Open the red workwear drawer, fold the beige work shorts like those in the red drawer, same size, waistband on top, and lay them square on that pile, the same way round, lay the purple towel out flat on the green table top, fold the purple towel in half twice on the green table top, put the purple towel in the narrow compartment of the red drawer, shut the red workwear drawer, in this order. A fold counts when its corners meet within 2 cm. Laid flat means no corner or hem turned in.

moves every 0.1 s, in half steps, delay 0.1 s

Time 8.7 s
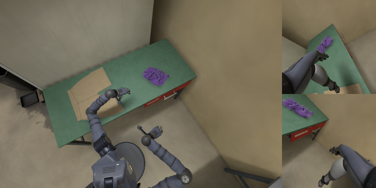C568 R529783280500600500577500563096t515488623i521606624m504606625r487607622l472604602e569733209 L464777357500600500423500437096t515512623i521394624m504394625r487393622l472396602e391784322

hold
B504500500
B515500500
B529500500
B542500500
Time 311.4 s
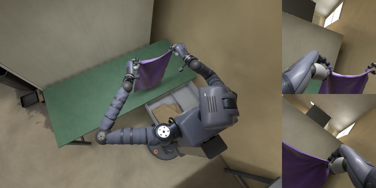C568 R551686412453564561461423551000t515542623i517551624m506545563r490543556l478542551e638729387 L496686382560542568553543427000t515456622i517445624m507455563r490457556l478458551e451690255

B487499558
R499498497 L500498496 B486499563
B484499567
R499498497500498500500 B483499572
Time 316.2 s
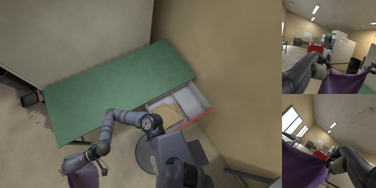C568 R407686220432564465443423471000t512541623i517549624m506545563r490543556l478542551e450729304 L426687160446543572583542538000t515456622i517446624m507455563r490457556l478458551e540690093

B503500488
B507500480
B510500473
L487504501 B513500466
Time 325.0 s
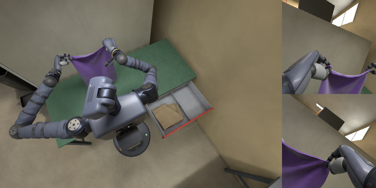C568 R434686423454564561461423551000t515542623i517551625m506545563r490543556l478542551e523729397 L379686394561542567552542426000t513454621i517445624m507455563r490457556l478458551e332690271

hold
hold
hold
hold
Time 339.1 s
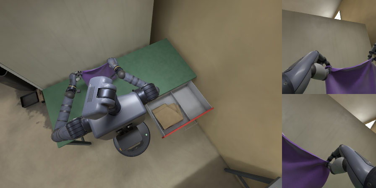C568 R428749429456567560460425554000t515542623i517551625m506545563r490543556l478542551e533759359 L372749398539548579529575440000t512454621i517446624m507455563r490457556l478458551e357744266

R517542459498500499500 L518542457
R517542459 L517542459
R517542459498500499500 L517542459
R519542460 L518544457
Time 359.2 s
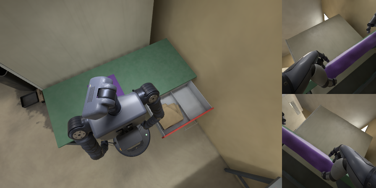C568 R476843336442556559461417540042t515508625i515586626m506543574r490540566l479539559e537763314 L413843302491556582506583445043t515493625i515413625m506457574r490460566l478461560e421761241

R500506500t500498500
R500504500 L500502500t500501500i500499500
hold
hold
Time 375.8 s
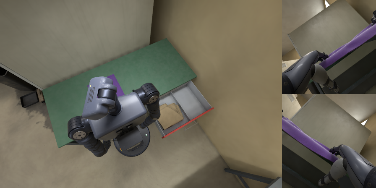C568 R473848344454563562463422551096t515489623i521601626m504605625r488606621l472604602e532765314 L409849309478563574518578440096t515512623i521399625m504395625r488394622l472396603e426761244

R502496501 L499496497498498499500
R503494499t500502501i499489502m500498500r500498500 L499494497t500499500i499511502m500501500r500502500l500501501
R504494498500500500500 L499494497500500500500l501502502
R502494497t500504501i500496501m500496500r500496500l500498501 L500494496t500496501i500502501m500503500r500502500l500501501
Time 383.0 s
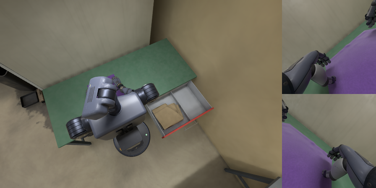C568 R425832422470587540449450570047t515516624i521578625m504578625r488578621l472580609e512765349 L369833392486587548525550417047t515484624i521422625m504422625r488422622l472420609e400767280

L500502500
R502500501
R502502501 L500502500
R500506500 L500504500
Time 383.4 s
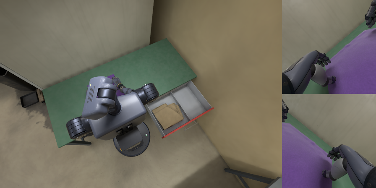C568 R426832423470587540449450570047t515516624i521578625m504578625r488578621l472580609e512765349 L369833392486587548525550417047t515484624i521422625m504422625r488422622l472420609e399767281

R500508500 L500506500
R500508500 L500508500
R500508500 L500508500
R500508500 L500510500
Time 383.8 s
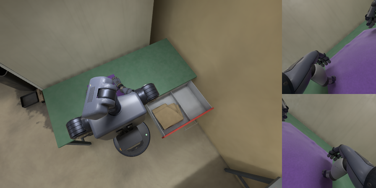C568 R426834423470587540449450570046t515517624i521578625m504578625r488578621l472580609e512765349 L369834392486587548525550417045t515483624i521422625m504422625r488422622l472420609e399766281

R500508500t500498500
Rt500497500 Lt500503500
Rt499495501 Lt500504500
R499506502
Rt500494501 Lt500505501
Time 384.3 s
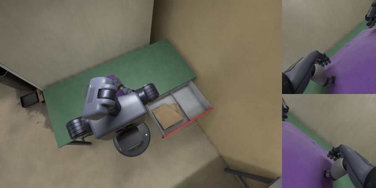C568 R426834422470587540449450570044t515519624i521578625m504578625r488578621l472580609e511765349 L369834392486587548525550417044t515481624i521422625m504422625r488422622l472420609e399766282

Lt500506501
Rt500493500
L499508502t500506501
R498508503t500492501 L498508503t500507501
R498506506t500492501 L497508505
R497506508t500492501 L496510507
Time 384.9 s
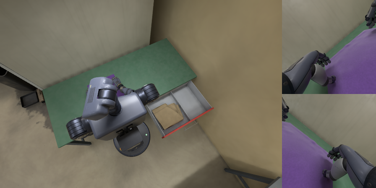C568 R425834423470587540449450570046t515517624i521578625m504578625r488578621l472580609e511765350 L369833392486587548525550417046t515484625i521422625m504422625r488422622l472420609e399766282

R494508513t500492501 L492510512
R493508515 L490512515
R492510516 L490512515
R492510516 L491512513t499505500
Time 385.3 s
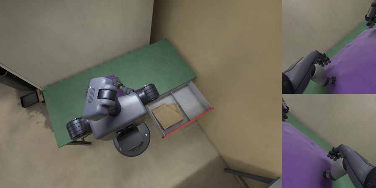C568 R424833425470587540449450570047t515516625i521578625m504578625r488578621l472580609e509764352 L368833394486587548525550417047t515484625i521422625m504422625r488422622l472420609e397766285

R493510515 L490512515
R495510516 L490512515
R496510514 L491512513
R495510511 L492512512
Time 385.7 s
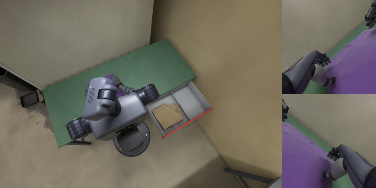C568 R423833428470587539449450570047t515516625i521578625m504578625r488578621l472580609e507763354 L366833397486587548525550417047t515485625i521422625m504422625r488422622l472420609e396765288

R497510508t499494500
R498510506 L497512505
Lt500504500
hold
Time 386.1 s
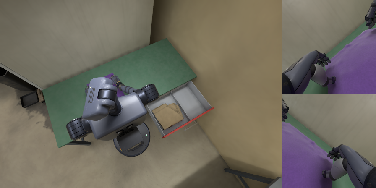C568 R422833429470587539449450570047t515516624i521578625m504578625r488578621l472580609e506763355 L366833398486587548525550417047t515485624i521422625m504422625r488422622l472420609e395765289

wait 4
Rt500494500 Lt500503500
L498510503
R501508506 L497510505
R500508507 L496510507
R499508509 L496510507
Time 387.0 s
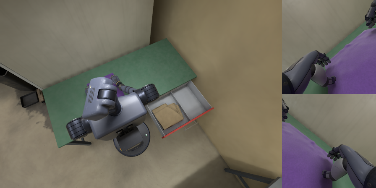C568 R422833429470587539449450570048t515515624i521578625m504578625r488578621l472580609e505763355 L366834398486587548525550417047t515484624i521422625m504422625r488422622l472420609e395765289

R497508508t499495500 L496510507
R498508506 L496508507t500504501
R500508504 L496508507
R500508504t499496501
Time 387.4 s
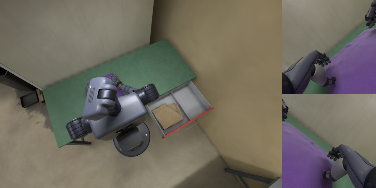C568 R421834430470587539449450570048t515515624i521578625m504578625r488578621l472580609e504762356 L365833400486587548525550417047t515485624i521422625m504422625r488422622l472420609e395764291

L499510502
hold
Lt499503500
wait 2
R502502501 L499504502
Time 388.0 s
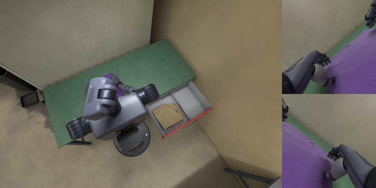C568 R421833430470587540449450570047t515516624i521578625m504578625r488578621l472580609e504762357 L365833400486587548525550417047t515484624i521422625m504422625r488422622l472420609e394764291

R502496501 L497498501
R503482502e517504492 L498484499
R507466497e530504494 L500470493
R512456482503500502500t500501500e546506487 L511458479t500499500
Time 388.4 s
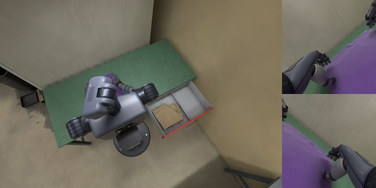C568 R422830431470587540449451570051t514512625i521578625m504578625r488578621l472580609e508763355 L365830399486587548525550417050t515487625i521422625m504422625r488422622l472420609e396765288

R517456463t501504500e556510479 L521456464502500501500t500498500
R524464451e561510473 L528464454t500497500
R529472445502500501500e557506468 L530474450503500502500
R530482443503500502500e551504462 L531484449504500500500
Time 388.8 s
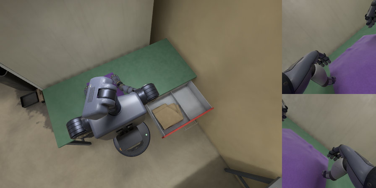C568 R426822421470586541449449569048t515515625i521578625m504578625r488578621l472580609e520765350 L370822390485586549525551418047t515485625i521422625m504422625r488422622l472420609e403767275

R530490443505500503500 L530490446504500500500
R531494441505500503500 L531492441506500502500
R533492442505500503500 L533492442506500502500
R533494442505500503500 L533494442506500502500
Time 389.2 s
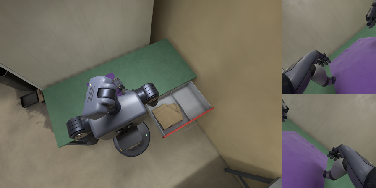C568 R433820409468584544450446567048t515515625i521578625m504578625r488578621l472580609e530766339 L377820378484584552524554420047t515484625i521422625m504422625r488422622l472420609e409767261

R533496442505500503500e539496458 L533496442506500502500
R531498441505500503500e539494461 L534498441506500502500
R531498441504500505500e538492463 L533498442506500502500
R531498441504500505500e537490465 L531498441506500502500
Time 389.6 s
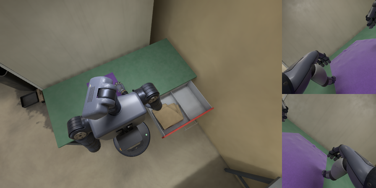C568 R440819396465581547452442566048t515515625i521578625m504578625r488578621l472580609e538764330 L384819366483581556524558422047t515484625i521422625m504422625r488422622l472420609e415764249

R533498442505500503500e536488471 L531498441506500502500
R534500441505500503500 L534500441506500502500
R534502441505500503500 L534502441506500502500
R533502442507500504500 L531502441506502502500
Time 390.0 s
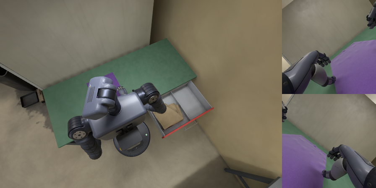C568 R447818384463579550453438563048t515515625i521578625m504578625r488578621l472580609e546761324 L390819353482579559523562425047t515484625i521422625m504422625r488422622l472420609e420759238

R534504444507500504500 L529502440506502502500
R536504445507500504500 L528504439508500503500
R536504445505500503500 L526504438508500503500
R538506446504500505500 L526504438506500502500
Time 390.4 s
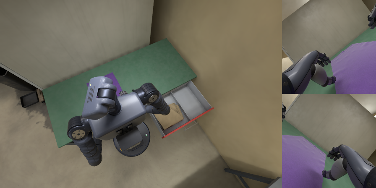C568 R454819372461575553455434560048t515515625i521578625m504578625r488578621l472580609e553758321 L396819340481575563521566428047t515484625i521422625m504422625r488422622l472420609e422754228

R538506446506500506500 L524506437506500502500
R539508444507500504500 L524508437508500503500
R539508444507500504500 L525508440508500503500
R538508446507500504500 L525508440506500502500e499478476
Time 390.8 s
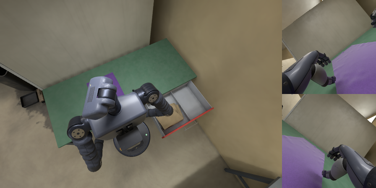C568 R462820360458571557458430557048t515515625i521578625m504578625r488578621l472580609e557755318 L402820327480571567520570432047t515484625i521422625m504422625r488422622l472420609e424748222

R538508446505500503500 L526508438506500502500
R536510445505500503500 L528510439508500503500
R533512442507500504500 L529512440508500503500
R531516444508500505500 L530514443509500501500
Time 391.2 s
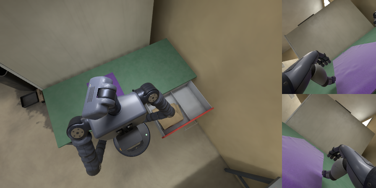C568 R470822348456567560460426554048t515515625i521578625m504578625r488578621l472580609e559753315 L407822314478567571519574436047t515484625i521422625m504422625r488422622l472420609e424744218

R531518444507500507500 L531520444511500502500
R529526445507500507500 L529526447509500504500
R527534451508500505500 L526534453509500504500
R517548466508500505500 L517548466511500502500
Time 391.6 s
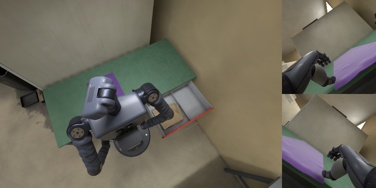C568 R476827336453561564464421549048t515515625i521578625m504578625r488578621l472580609e554755311 L414827302477561576517579441047t515484625i521422625m504422625r488422622l472420609e426746220

R510560485510502507500 L508560484512500503500
R500562500510502507500 L500562500512500503500
R493556510510500507500 L493556510512500503500
R489536521507500504500 L489536521508500503500
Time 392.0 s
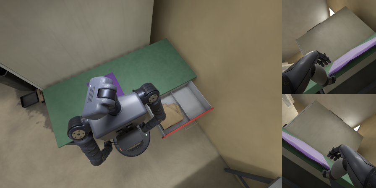C568 R477839335450552569469415542048t515515625i521578625m504578625r488578621l472580609e535763310 L414839300475553581516585450047t515484625i521422625m504422625r488422622l472420609e424758237

R485514531503500502500 L484514528503500502500
R487504527502500501500 L486504525502500501500
R494502517502500501500 L492502516502500501500
hold
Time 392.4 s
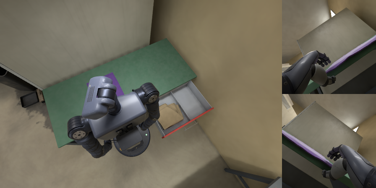C568 R474840340448550570470413540048t515515625i521578625m504578625r488578621l472580609e530765312 L412840305475550583515586452047t515484625i521422625m504422625r488422622l472420609e422761243

L498500503
hold
R500500500
hold
hold
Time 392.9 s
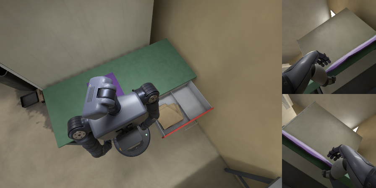C568 R474840340449550570470413540048t515515625i521578625m504578625r488578621l472580609e530765313 L412840306475550583515586452047t515484625i521422625m504422625r488422622l472420609e422761243

R500498500 L500498500
R500494500 L500494500
R500492500 L500492500
R500490500502500501500 L500490500502500501500
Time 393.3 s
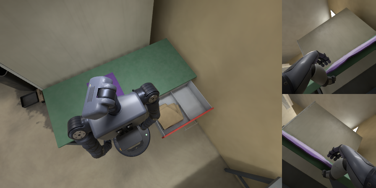C568 R474839340449550570470413540048t515515625i521578625m504578625r488578621l472580609e532765313 L411840306475550583515586452047t515484625i521422625m504422625r488422622l472420609e423761241

R499486502 L500486500
R499486502 L499486502503500499500
R500486500502500501500t500501499 L499486502
R500486500i500499500m500499500 L500486500m500501500
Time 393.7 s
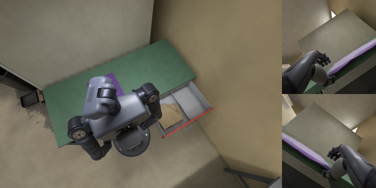C568 R474837341448549570471413539047t515516625i521578625m504578625r488578621l472580609e535764313 L411837306475549583515587453047t515484625i521422625m504422625r488422622l472420609e423759238

R499486502502500501500t500502500i500498500m500498500r500498500l500498500 L498486499502500501500t500498500i500502500m500502500r500502500l500502500
R499486502502500501500t500507500i500497500r500495500l500495500 L498486499503500502500t501493499i500503500m500501500r500505500l500505500
R499486502503500502500t500502500m500498500r500498500l500497500 L499486502t500497500i500502500m500502500r500503500l500502500
R500490504t500506499i500496500m500498500r500495500l500495500e510498495 L497490505t500493499i500503500m500502500r500505500l500505500
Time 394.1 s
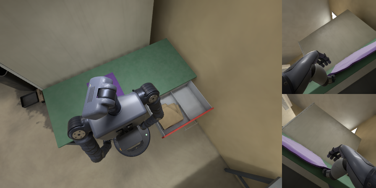C568 R474834341448547571472412538041t515520624i521575625m504576625r488574621l472576609e538763313 L411834306474548584514588454040t515480624i521425625m504424625r488426622l472423609e423757235

R498494506t501516497i500491499m500495499r500495500l500495500 L497494505t501484497i500509499m500505499l500504500
R498496506t502525493i500487497m500493498 L498496503t500498500i500501500m500501500
R497498505t499496501i500502500m500499500r500502500l500502500 L498498503t500506501i500499500m500501500r500498500l500498500
Lm500500501
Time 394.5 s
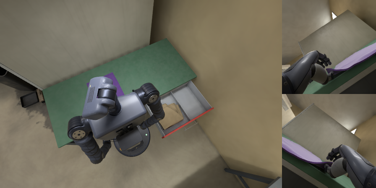C568 R474833342448547571472412538017t516536621i521566624m504570624r488571621l472572609e540763313 L411833307474548584514588454033t515475624i521428625m504427625r488429622l472427609e423757234

hold
hold
hold
hold
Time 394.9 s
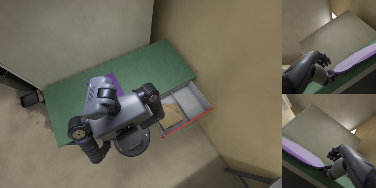C568 R474833342448547571472412538037t515521624i521572625m504573625r488573621l472575609e540763313 L410833307474548584514588454037t515479624i521427625m504427625r488426622l472424609e423757234

Rt501500500i500499500 Lt500499500
hold
Rt500502500i500498500m500498500r500498500l500498500 Lt500498500i500502500m500502500r500502500l500502500
R499502502t500507499m500499500r500495500l500495500 L499502502t500494499r500506500l500506500
Rt500503500m500499500r500498500l500497500 Lt500498500m500503500r500503500l500502500
R501504503t500505499i500498500m500499500r500496500l500496500 L499504502t500495500i500502500r500505500l501505500
Rt501517496i500491498m500495499r500497500 Lt501484496i500509498m500505498
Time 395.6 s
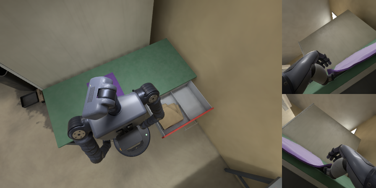C568 R473833342448547571472412538031t515525624i521571625m504571625r488570621l472571609e539763313 L410833307474548584514588454030t515475624i521430625m504430625r488431622l472429609e423758235

R500504500t500503500i500496500m500496500r500496500l500496500 L500504500t500497500i500504500m500505500r500504500l500504500
R501506498t500500502i500498501m500496501r500495500l500495500 L499506497t499500501i500502501r500505500l500505500
R501506498t499497502i500499501m500497501 L499506497t499503502i500501501m500503501
R501504498t500502500i500496500m500496500r500495500l501495500 L501504498t500499501i500504500m500505500r500505500l500505500
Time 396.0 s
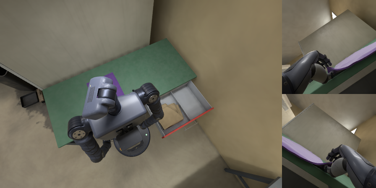C568 R474834342448547571472412538020t515531625i521566625m504566625r488564621l472565609e538763313 L410834307474548584514588454020t515470624i521435625m504435625r488437622l472435609e423758236

R501504498t500504500i500495500m500495500r500496500 L501504498t500497500i500505500m500505500
R501504498t500504500i500496500m500495500r500495500l500495500 L501504498t500496500i500504500m500505500r500505500l500505500
R501504498t500504500i500496500m500495500r500496500 L499504497t500496500i500504500m500505500
R501504498t500504500i500495500m499495500r500495500l500496500 L500504496t500496500i500505500m500505500r500505499l500506500
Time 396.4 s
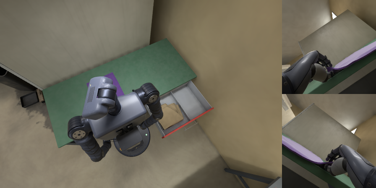C568 R474835342448547571472412538010t515535624i521560625m505560625r488558622l472560609e536764313 L410835307474548584514588454010t515466624i521440625m504442625r488443622l472441610e423759237

R501504498t500504500i500495500m499495500r500495500l500495500 L500504496t500496500i500505500m500505500r500506499l500506500
R501504498t500504500i500495500m500495500r500495500l500495500 L501504498t500496500i500505500m500505500r500505500l500506500
Rt500504500i500495500m500495500r500495500l500495500 Lt500496500i500505500m500505500r500504500l500506500
Rt500505500i500495500m500495500r500495500l500495500 Lt500495500i500505500m500506500r500505500l501505500
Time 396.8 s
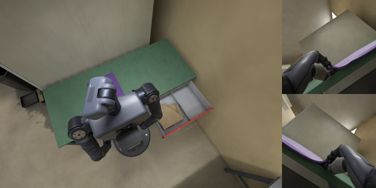C568 R474836341448547571472412538001t515538625i521555626m504554626r488552622l472554609e535764313 L411836306474548584514588454001t515463625i521445626m504447626r488449622l472448610e423759238

Rt500507499i500494499m500494499r500495500l501495500 Lt500493499i500507499m500506499
Rt500508499i500493498m500493499 Lt500494499i500508498r500503500
R501500498t501519493i499489496m501494497 Lt502478492i499512495m501507496
Rt504536482i498480491m501490494 Lt504462482i498520491m501511494
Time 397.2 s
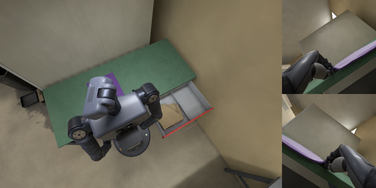C568 R474836341448547571472412538000t515539626i521553626m503551627r488547622l473549609e535764312 L411836306474548584514588454000t515463626i521448626m504450627r488453622l473451610e423759238

Rt506547471i497473486m502486491 Lt507452471i497526486m501515491
Rm502486492
Lt507455472
Rt505544473 Lt507455473
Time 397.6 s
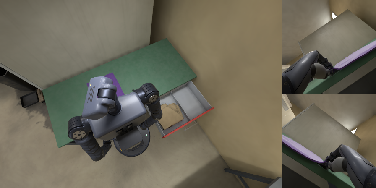C568 R474836341448547571472412538000t516542625i522553626m503550625r488547622l473549609e535764312 L411836306474548584514588454000t515460625i521447626m505450626r488453622l473451610e423759238

hold
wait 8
R501494503498500499500 L500494500
R501488503496500500500 L499488502497500498500
R501476503492500497500 L499476502493500496500
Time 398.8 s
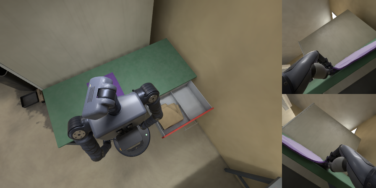C568 R474835342448548571472412539000t516542625i522553626m503550625r488547622l473549609e538763313 L410835306475549584514587454000t515460625i521447626m505450626r488453622l473451610e423758236

R498462503490500493500 L497462505490500493500
R495448508485500490500 L495448508484500492500
R492438516482500491500 L491436513480500490500
R489434521480500490500 L490432520479500489500
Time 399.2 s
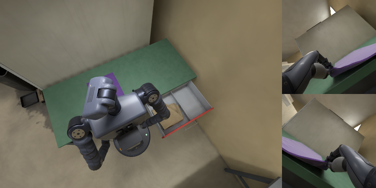C568 R473825343452559565466419548000t517543625i522553626m503550625r488547622l473549609e554756314 L409825308478559578520581444000t515460625i521447626m505450627r488453622l473451610e424747221

R486434525479500489500 L486434525479498489500
R483436530479500489500 L483438530479498489500
R481440533480500490500e538468496 L481440533479500489500
R478446538482500491500 L478444538482500491500
